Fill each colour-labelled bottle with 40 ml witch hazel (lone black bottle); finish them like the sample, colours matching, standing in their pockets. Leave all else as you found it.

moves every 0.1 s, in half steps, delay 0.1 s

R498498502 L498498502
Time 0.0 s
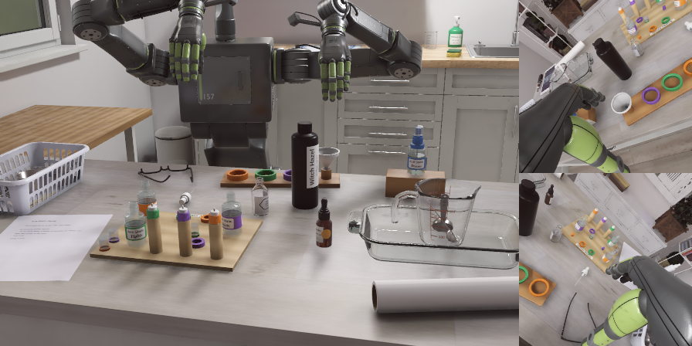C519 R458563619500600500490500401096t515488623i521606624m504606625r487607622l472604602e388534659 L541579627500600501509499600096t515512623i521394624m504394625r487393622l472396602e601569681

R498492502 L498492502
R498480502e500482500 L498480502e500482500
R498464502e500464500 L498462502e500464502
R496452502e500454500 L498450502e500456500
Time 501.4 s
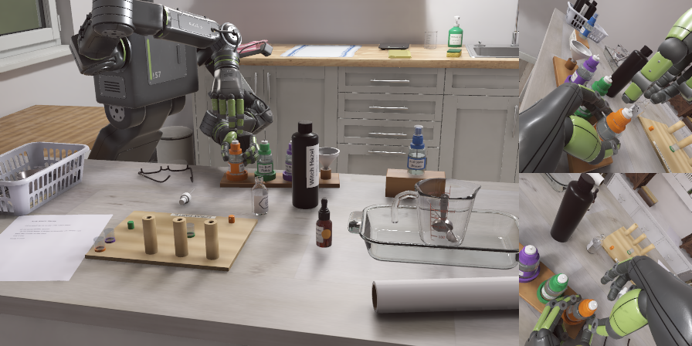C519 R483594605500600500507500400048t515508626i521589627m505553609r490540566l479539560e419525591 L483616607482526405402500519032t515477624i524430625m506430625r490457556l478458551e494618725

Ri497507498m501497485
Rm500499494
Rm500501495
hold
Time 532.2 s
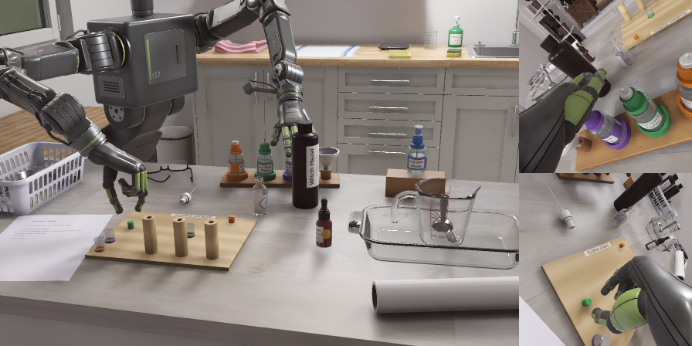C519 R429616533503599485598500522011t515528625i515565626m506544574r490541566l478539560e354554585 L515615605501599486492514599029t556396574i527357597m505347602r483355597l460378585e504526696

L498498502
L500502500
L500504500
L500506502
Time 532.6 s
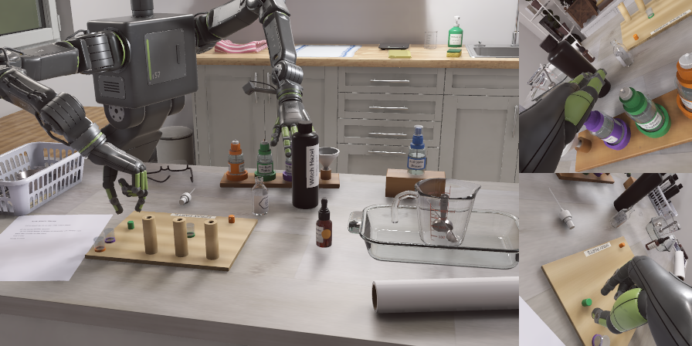C519 R429616533503599485598500522011t515528625i515565626m506544574r490541566l478539560e354554585 L515615605501599486492514599029t556396574i527357597m505347602r483355597l460378585e504527696

L500506502
L499506504
L499506504e504512500
Re504494498 L499506504e504512498
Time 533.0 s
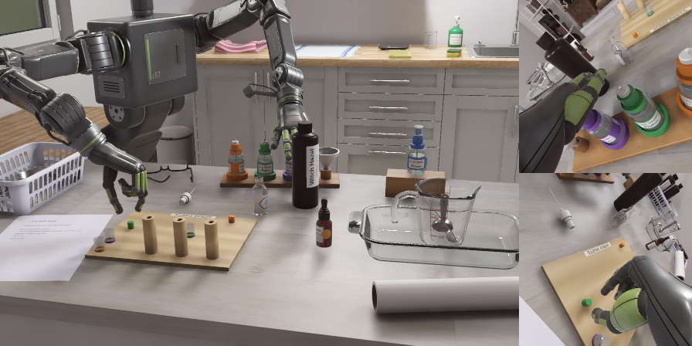C519 R429616533503599485598500522011t515528625i515565626m506544574r490541566l478539560e354554585 L515617605501599486492514599029t556396574i527357597m505347602r483355597l460378585e504528695

L500508504e501512494
L500510502e501512494
L499514504e501514494
L499514504e501514494
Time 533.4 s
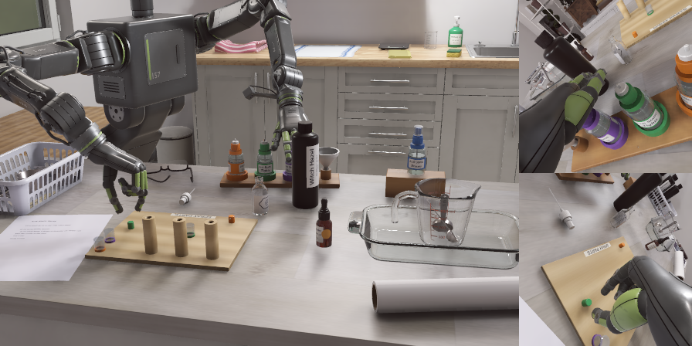C519 R429615533503599485598500522011t515528625i515565626m506544574r490541566l478539560e354553585 L516618605501599485492515599029t556396574i527357597m505347602r483355597l460378585e505529696

L499518504
L499520504
L497520506
L497524506
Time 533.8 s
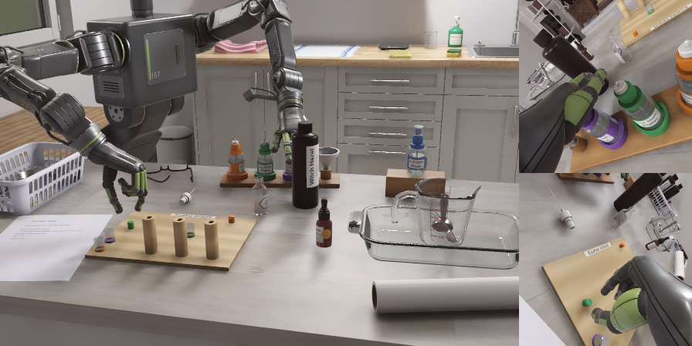C519 R429615533503599485598500522011t515528625i515565626m506544574r490541566l478539560e355553585 L516619604502599485492516598029t556396574i527357597m505347602r483355597l460378585e505531695

L497524504
L495526507
L495530509
L502500502500500500500
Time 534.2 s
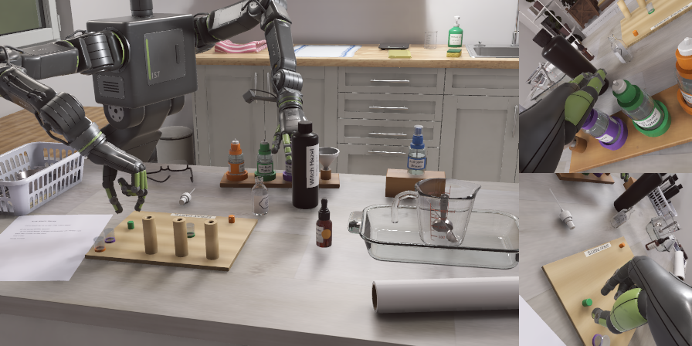C519 R429615533503599485598500522011t515528625i515565626m506544574r490541566l478539560e355553585 L516620604503599484492516598029t556396574i527357597m505347602r483355597l460378585e505531695

hold
hold
L497502504
hold
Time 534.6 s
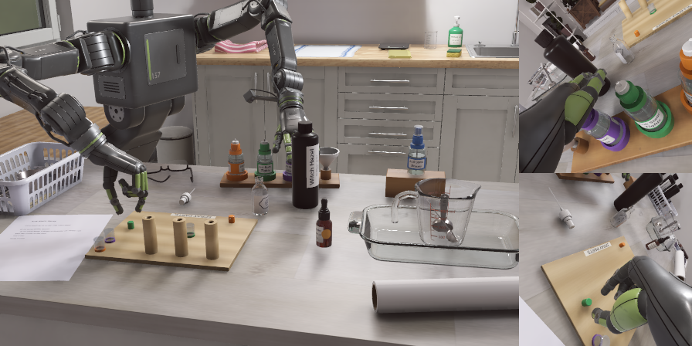C519 R429616533503599485598500522011t515528625i515565626m506544574r490541566l478539560e355553585 L517619604503599483492517598029t556396574i527357597m505347602r483355597l460378585e505531695

hold
L500498504
L500490504
L500482504
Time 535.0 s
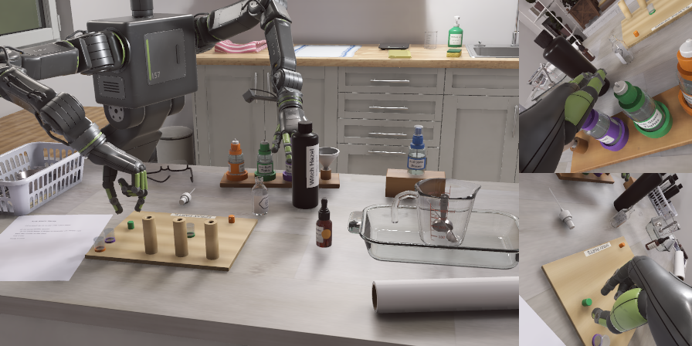C519 R429616533503599485598500522011t515528625i515565626m506544574r490541566l478539560e354553585 L516619604503599484492517598029t556396574i527357597m505347602r483355597l460378585e505530695

L499474504
L499480504
hold
hold
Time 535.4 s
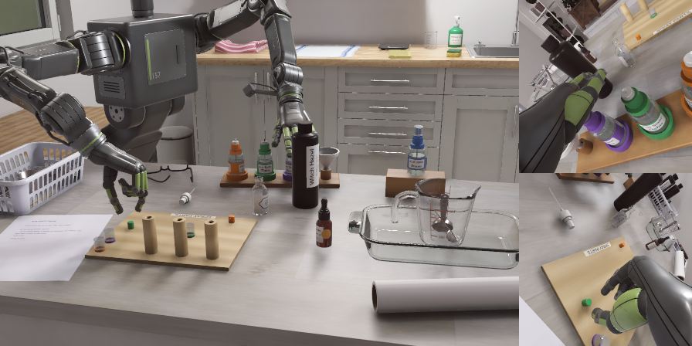C519 R429616533503599485598500522011t515528625i515565626m506544574r490541566l478539560e354553585 L516615604503599484492516598029t556396574i527357597m505347602r483355597l460378585e505528696

hold
hold
hold
hold
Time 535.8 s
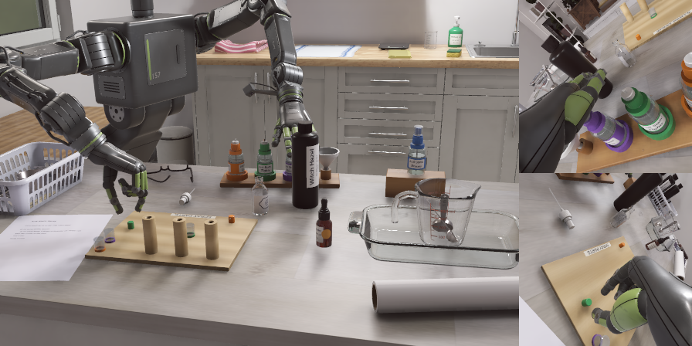C519 R429616533503599485598500522011t515528625i515565626m506544574r490541566l478539560e354553585 L516616604502599484492516598029t556396574i527357597m505347602r483355597l460378585e505528696

hold
hold
hold
hold
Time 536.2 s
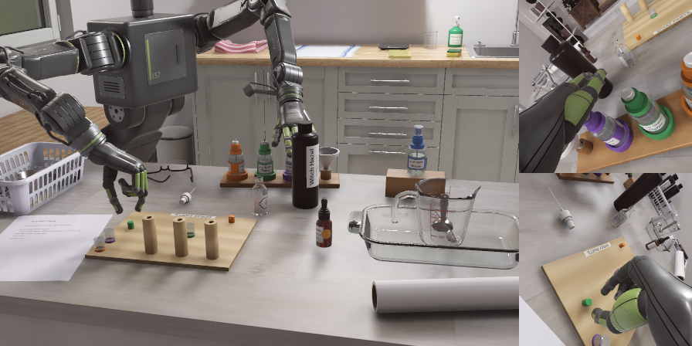C519 R429616533503599485598500522011t515528625i515565626m506544574r490541566l478539560e354553585 L516615604502599484492516598029t556396574i527357597m505347602r483355597l460378585e505528696

hold
hold
hold
hold
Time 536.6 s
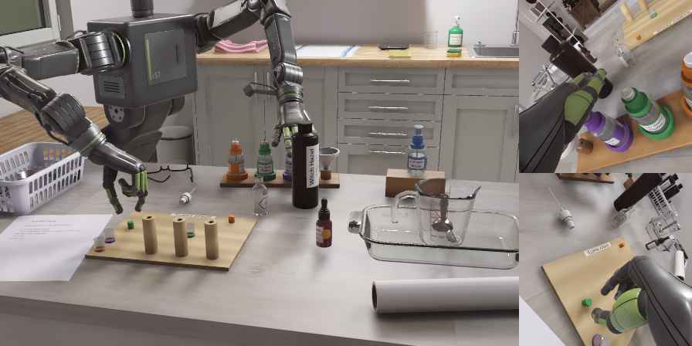C519 R429616533503599485598500522011t515528625i515565626m506544574r490541566l478539560e354553585 L516615604502599484492516598029t556396574i527357597m505347602r483355597l460378585e505528696

hold
hold
hold
hold
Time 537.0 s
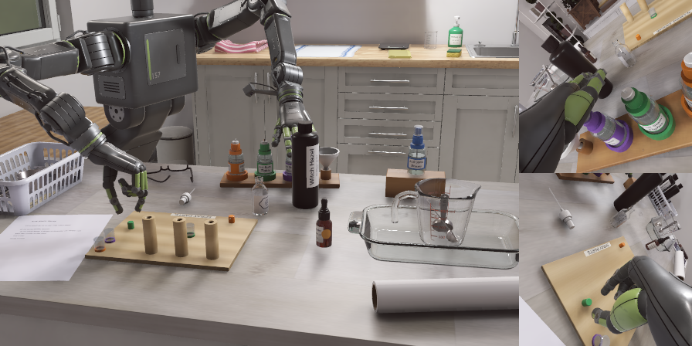C519 R429616533503599485598500522011t515528625i515565626m506544574r490541566l478539560e354553585 L516615604502599484492516598029t556396574i527357597m505347602r483355597l460378585e505528696

hold
hold
hold
hold
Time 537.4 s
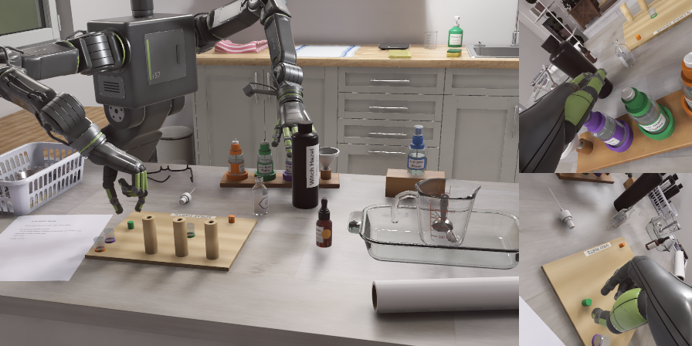C519 R429616533503599485598500522011t515528625i515565626m506544574r490541566l478539560e354553585 L516615604502599484492516598029t556396574i527357597m505347602r483355597l460378585e505528696

hold
R499506504
R499516506
R499524506
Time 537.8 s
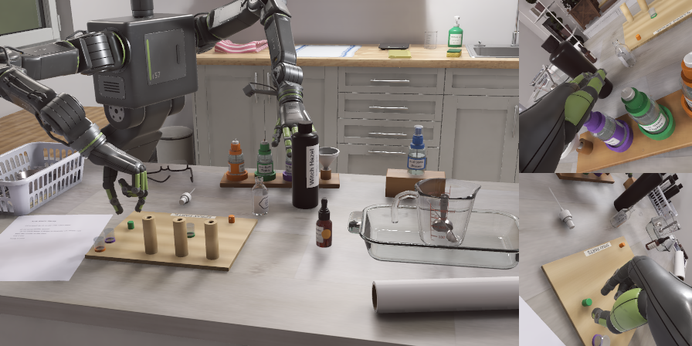C519 R429616533503599485598500522011t515528625i515565626m506544574r490541566l478539560e354554585 L516615604502599484492516598029t556396574i527357597m505347602r483355597l460378585e505528696

R501526506
R501524506
R499518504
hold
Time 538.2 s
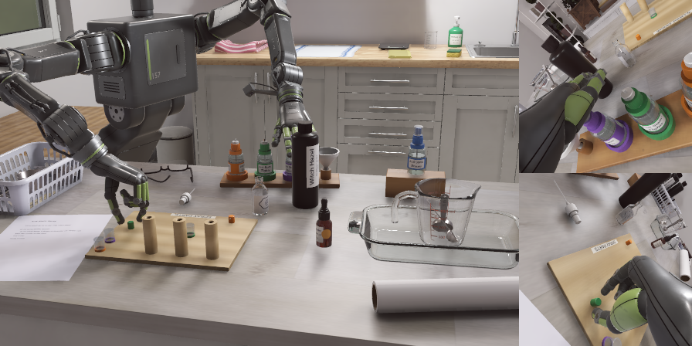C519 R429622534503599485598500522011t515528625i515565626m506544574r490541566l478539560e355554585 L516615604502599484492516598029t556396574i527357597m505347602r483355597l460378585e505528696

hold
R500496504
hold
hold
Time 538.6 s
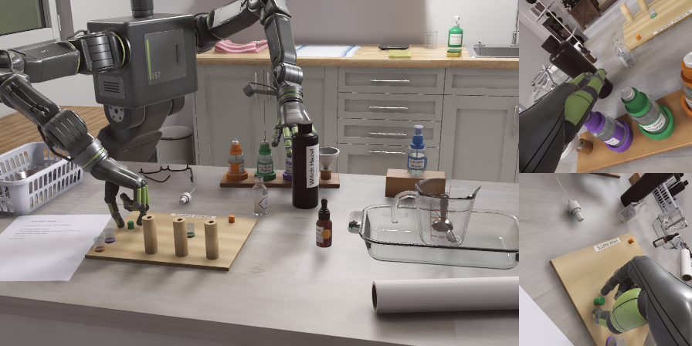C519 R429624534503599485598500522011t515528625i515565626m506544574r490541566l478539560e355555585 L516615604502599484492516598029t556396574i527357597m505347602r483355597l460378585e505528696

hold
hold
hold
hold
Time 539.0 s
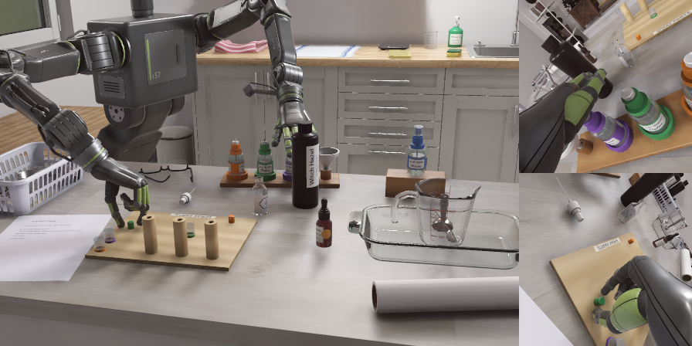C519 R429624534503599485598500522011t515528625i515565626m506544574r490541566l478539560e355555585 L516615604502599484492516598029t556396574i527357597m505347602r483355597l460378585e505528696

hold
hold
Rt500505500i500496500
Rt499506500i500494500
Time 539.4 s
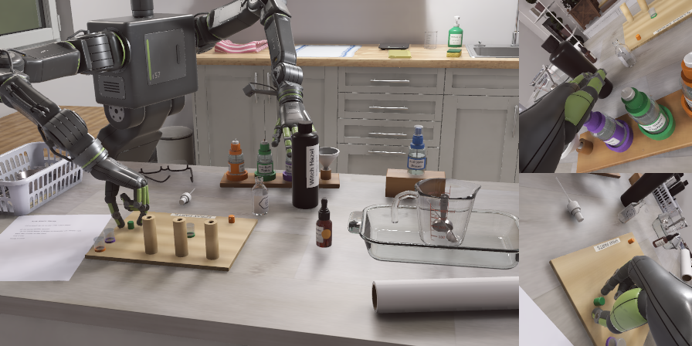C519 R429624534503599485598500522011t515528625i515565626m506544574r490541566l478539560e355555585 L516615604502599484492516598029t556396574i527357597m505347602r483355597l460378585e505528696

Rt499506500
Rt500506500i501494500
Rt500506500i501494500
Rt500502499i500498499
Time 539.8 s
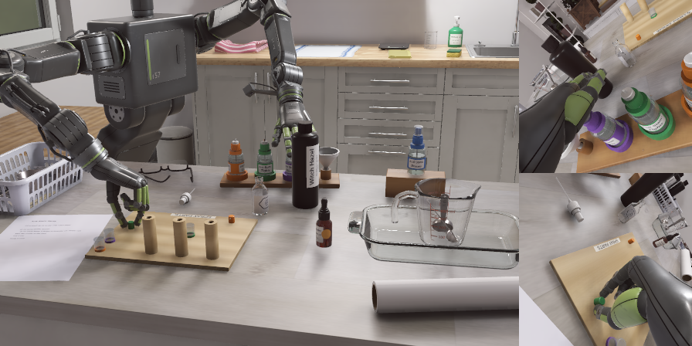C519 R429624534503599485598500522003t515534625i516560626m506544574r490541566l478539560e355555585 L516615604502599484492516598029t556396574i527357597m505347602r483355597l460378585e505528696

Rt501505498i501495498m500500499r500500499l501500499
R498488502m500500497r500500497l501500497 L503490506498502500500
R500476504t501508498i501493498 L507480509498504500500
R514466516m500500497r500500497 L515466520494506501500
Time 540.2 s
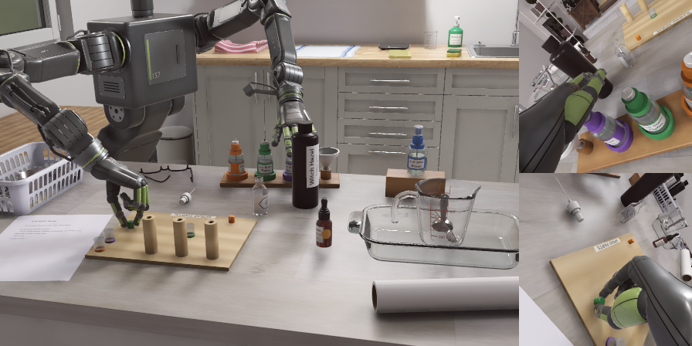C519 R429623534503599485598500522001t515535625i516559626m506544573r490541565l479539559e355555585 L516615604502599484492516598029t556396574i527357597m505347602r483355597l460378585e505528697

R528466533m500500497r500501498l500501498 L522456530490510501500
R533472536 L535456540490512501500
R530480531 L544464549490514501500
R528484531 L549486552490514501500
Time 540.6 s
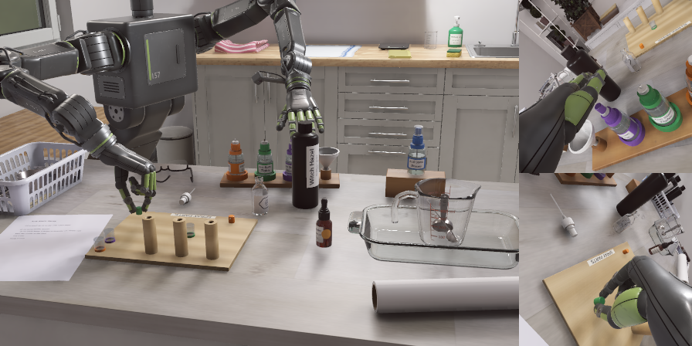C519 R434617539503599485598500522001t515535625i516559626m506544569r490541562l479540556e354554585 L521607609501597478499522597029t556396574i527357597m505347602r483355597l460378585e513527708

R532484534 L547508553490512501500
R546480547 L535516540492508503500
R560474561 L523512525494506503500
R569472572e529480490 L512506515496504500500
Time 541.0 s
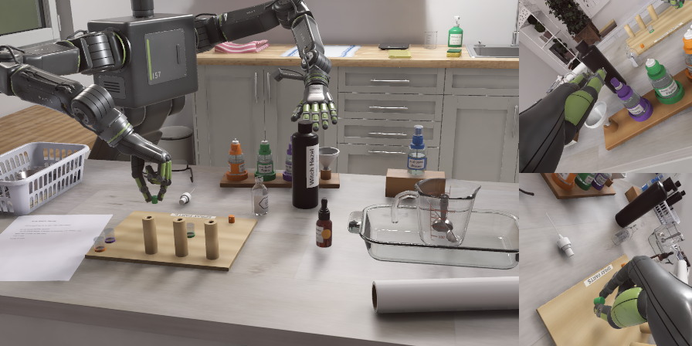C519 R442614546503599485598500522001t515535625i516559626m506544569r490541561l479540555e356553585 L531607619498596471508529595029t556396574i527357597m505347602r483355597l460378585e524537723

R574472578e539474487
R576472577498500500500
R576472577
R576472577
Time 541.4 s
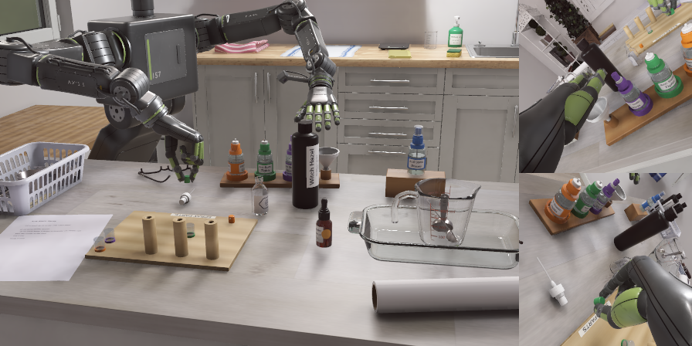C519 R458608562503599484598501522001t515535625i516559626m506544569r490541561l479540555e363548582 L532608621497595469509531595029t556396574i527357597m505347602r483355597l460378585e525540726

R576472579e565468490
R576472579e572464493
R576472577e580462498
R576472579
